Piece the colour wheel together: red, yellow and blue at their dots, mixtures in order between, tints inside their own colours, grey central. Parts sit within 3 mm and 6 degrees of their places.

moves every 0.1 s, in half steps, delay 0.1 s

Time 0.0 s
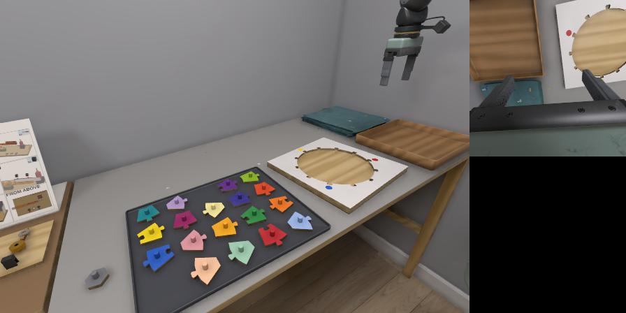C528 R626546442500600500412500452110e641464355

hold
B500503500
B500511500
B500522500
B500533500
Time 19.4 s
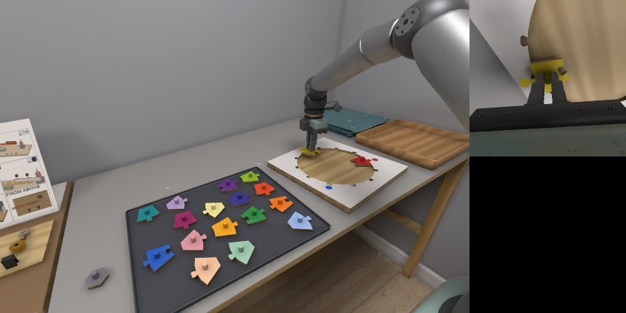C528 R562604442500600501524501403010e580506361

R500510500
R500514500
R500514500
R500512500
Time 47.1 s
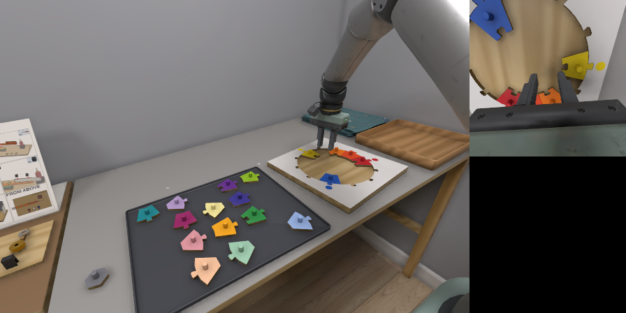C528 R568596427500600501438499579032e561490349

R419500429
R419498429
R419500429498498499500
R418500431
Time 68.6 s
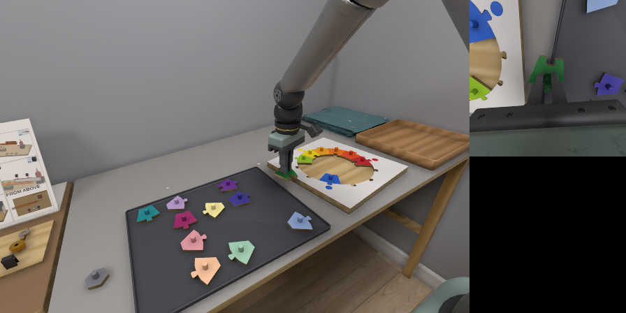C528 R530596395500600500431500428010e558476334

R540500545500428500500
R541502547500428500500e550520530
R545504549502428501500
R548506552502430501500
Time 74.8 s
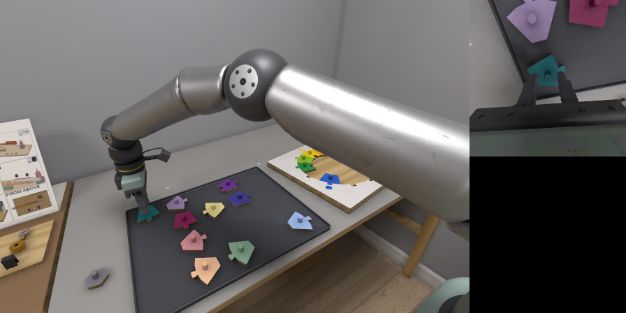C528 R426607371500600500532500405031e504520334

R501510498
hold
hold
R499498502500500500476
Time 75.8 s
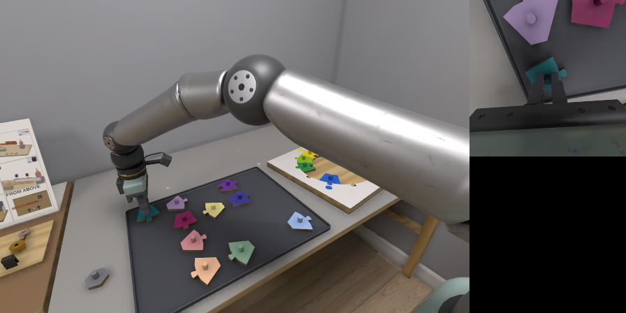C528 R426609372500600500532500405011e504522334

R510464502500502500500
R534448508500506500500
R558444516500512500500
R580456522500518500500
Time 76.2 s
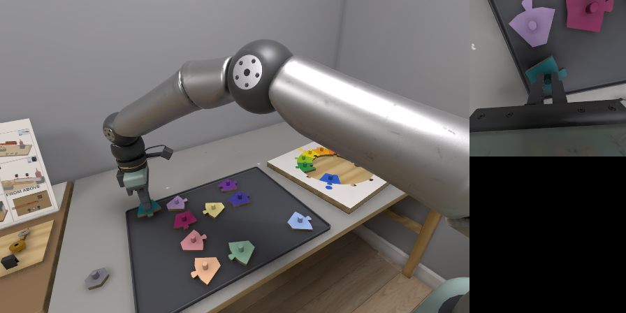C528 R429602372500600500530500405011e507515335

R593476526498524499500
R601492529498528499500
R603498528500532500500
R601500527501536498500e560454508
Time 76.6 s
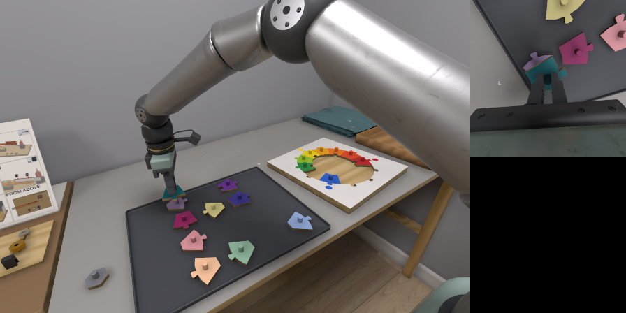C528 R449596378499600500513500401011e520499337

R601498527499536497500e558460507
R601500527498538499500
R601500527500540500500
R601500529500542500500
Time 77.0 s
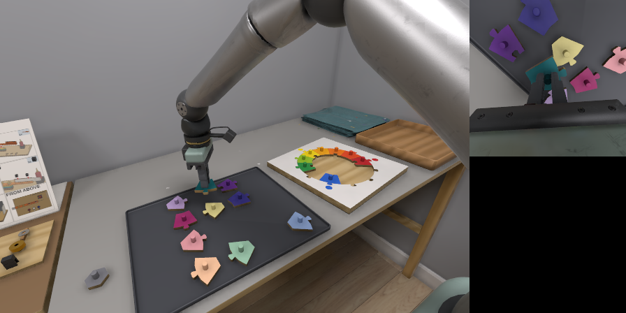C528 R471596384500600500485500401011e533490337

R601498529500542500500
R601498527500542500500
R601500527498542499500
R602500530498540499500
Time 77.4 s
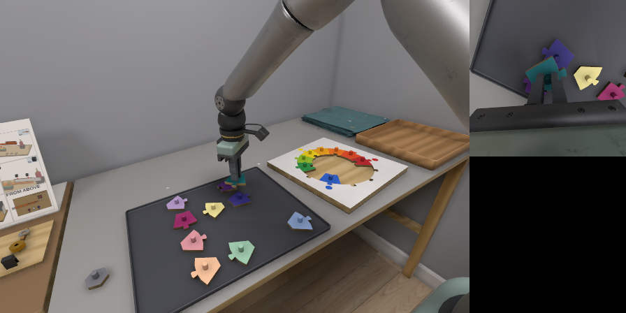C528 R494596389499600500455500411011e543483336

R602500530500540500500
R601500527501540498500
R601500527501538498500
R601500527500536500500
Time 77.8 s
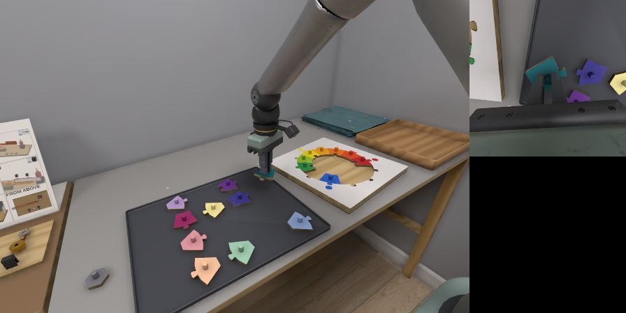C528 R516596396500600500429500429011e552479336

R601500527500534500500
R601502527500530500500
R600506526500526500500
R590516524500522500500
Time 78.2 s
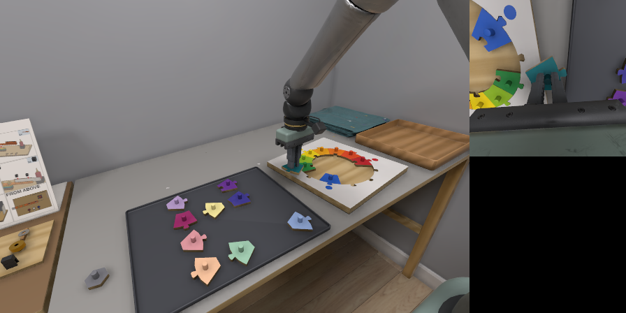C528 R539596401500600500414500449011e560478337

R570528520501516498500
R544532514501510498500
R521528507
R508516501
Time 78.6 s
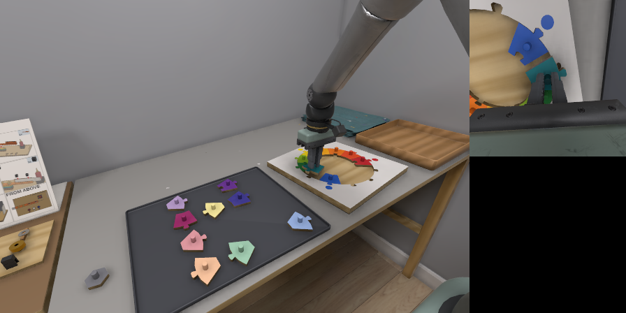C528 R554601406500600500408500461011e566481341

hold
hold
hold
R498504499
R498506499
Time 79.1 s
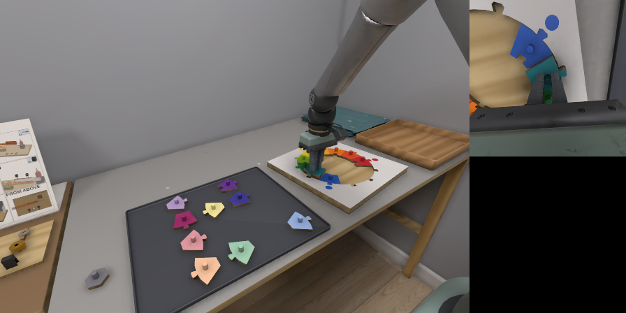C528 R555603406500600500408500461011e566482342

R500510500
R500512500
R500514500
R500512500
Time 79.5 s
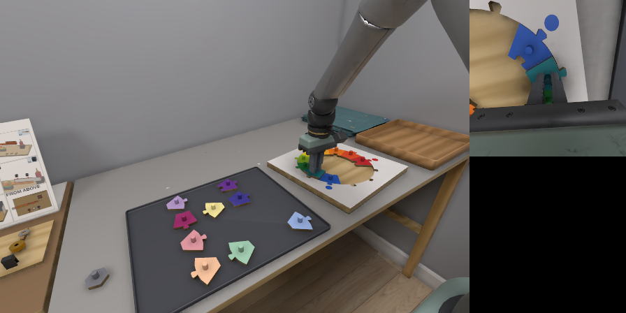C528 R555606406500600500408500461011e566483343

hold
hold
hold
R498500499498500499521
hold
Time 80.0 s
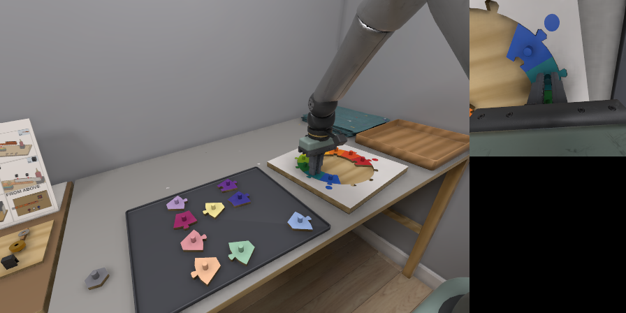C528 R555607406500600500408500461011e566483344

hold
hold
hold
hold
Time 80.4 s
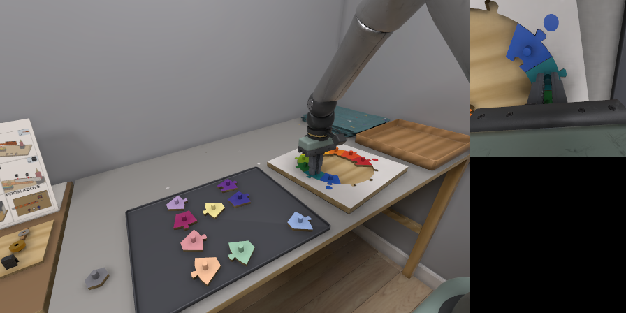C528 R555607406501600500408500461011e565483344

hold
hold
R500490500
R496474498
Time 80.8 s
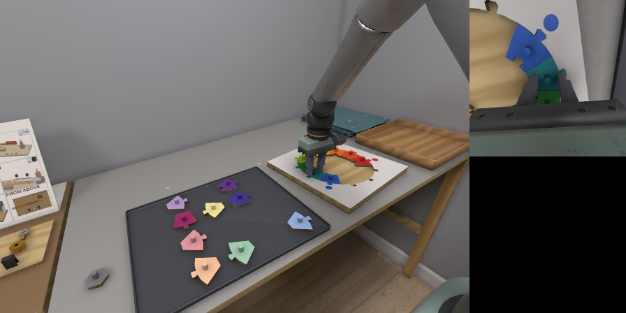C528 R555607406501600499408500461032e565483344

R475460492
R448452480
R424458470
R408476466
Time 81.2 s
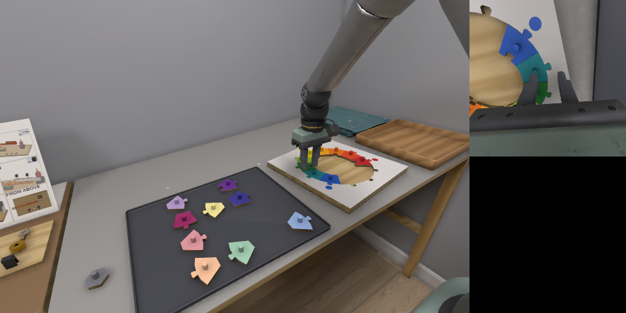C528 R547598403500600500408500461032e563479339

R401490463
R399498462
R401500463
R401502463
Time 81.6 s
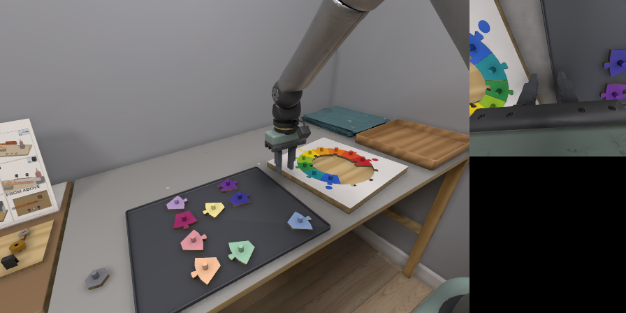C528 R525596395501600500408500461032e554477334

R400502460
R401504461
R408512466
R419524471
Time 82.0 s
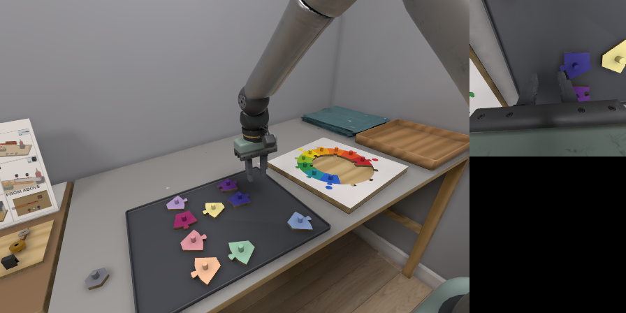C528 R504597387501600499408501461032e543478331

R441530480501500503500
R468532489
R489524495
R496510498500500500500
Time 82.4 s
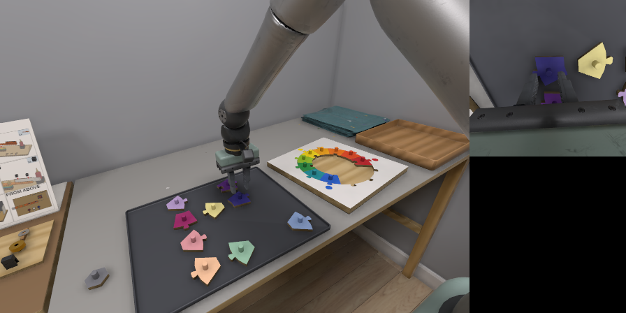C528 R493603383500600500408500461032e535483331

hold
hold
hold
R500514500
R500528500500500500492
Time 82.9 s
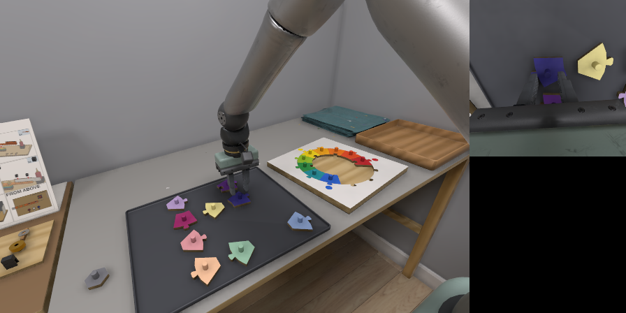C528 R493604383500600500408500462032e535483331

R499528502
R499518502
hold
hold
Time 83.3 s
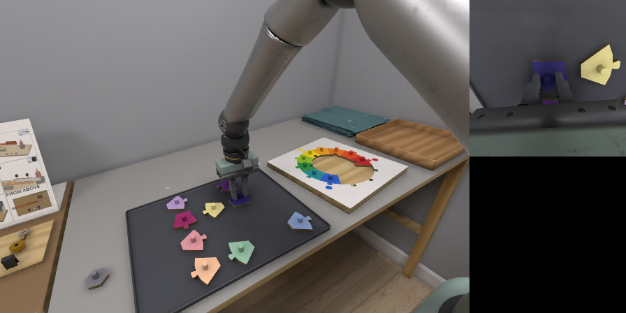C528 R493609383500600500408500462024e533486334

R501500498500500500476
hold
hold
hold
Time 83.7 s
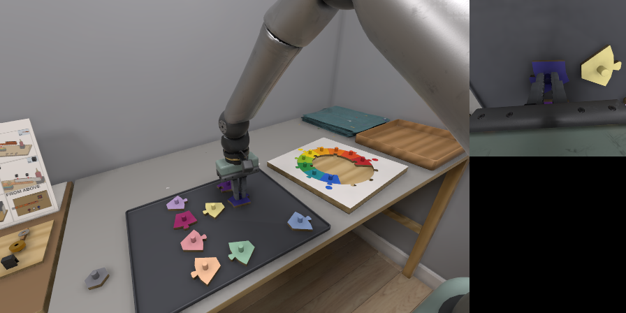C528 R493609383500600500408500461011e533486334

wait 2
R502484501500502500500
R510466502500504500500
R533448505500514500500
R557442509500526500500
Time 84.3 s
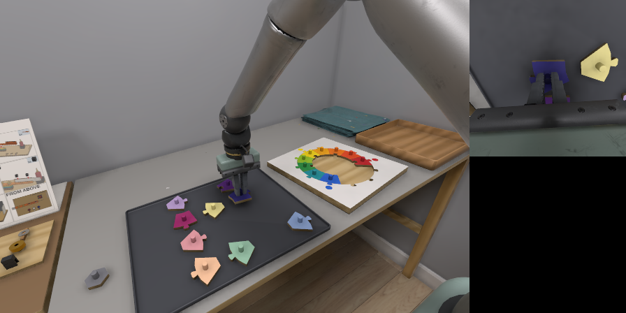C528 R494604383500600500407500464011e535484332

R580456512500542500500
R593476515500558500500
R594492513500566500500
R592498513498568499500
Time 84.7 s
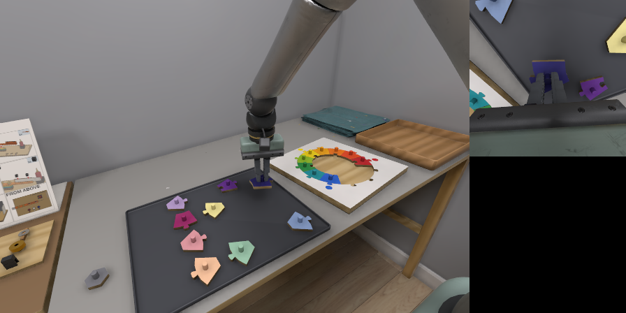C528 R512596386500600500400500500011e543476327

R586500512498568499500
R583500513501570498500
R582500512501570498500
R579500513500568500500
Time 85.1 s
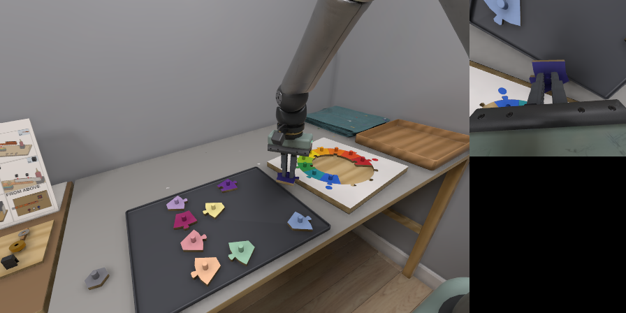C528 R531596388500600500414500551011e548474326

R580500512500568500500
R582498512500570500500
R584500511500570500500
R589502511500568500500
